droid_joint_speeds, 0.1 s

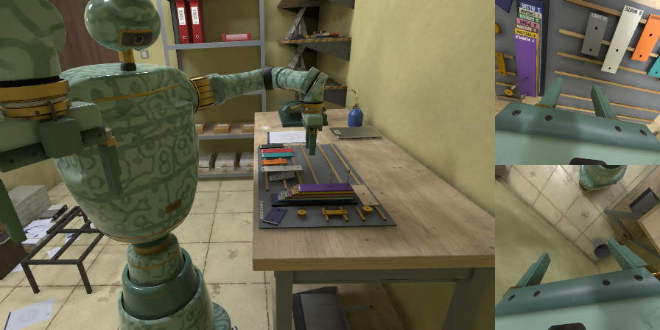R joints 135 67 -100 113 164 -136 99, 386 -334 283, 0 0 -100, 0 100 0, 110. L joints 109 76 -98 115 130 -112 107, 411 381 132, 0 0 -100, -53 85 0, 54. Torso joints 333. Base. Camera 753 -461 463, -53 75 -40, 82 56 -5

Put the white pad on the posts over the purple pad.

[0.00, 0.00, 0.00, 0.00, 0.00, 0.00, 0.00, 0.00, -0.27, 0.64, -0.05, 0.44, -0.42, 0.29, -0.34, 0.51, 0.000, 0.000, 0.000, 0.00]
